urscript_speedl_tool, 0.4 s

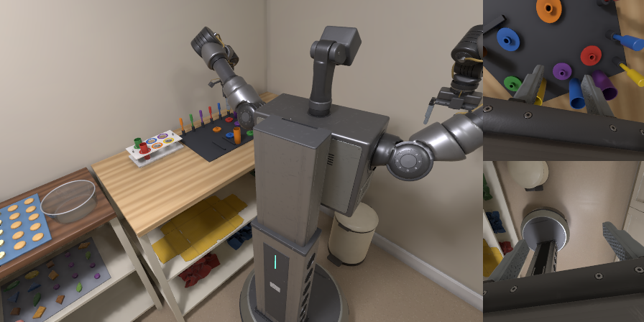R 686 482 811, 0 100 0, 78 0 -63, 110. L -115 613 1385, -1 100 -1, -3 1 100, 57. Base. Camera 754, -4 59 81, 100 7 0

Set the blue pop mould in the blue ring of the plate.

speedl(in_tool([0.000, 0.000, 0.000, 0.00, 0.00, 0.00]), a=5) # right
rq_move(0) # right
speedl(in_tool([-0.153, 0.103, 0.047, 0.00, 0.00, 0.00]), a=5) # left
rq_move(123) # left
set_base([0.000, 0.000, 0.000])
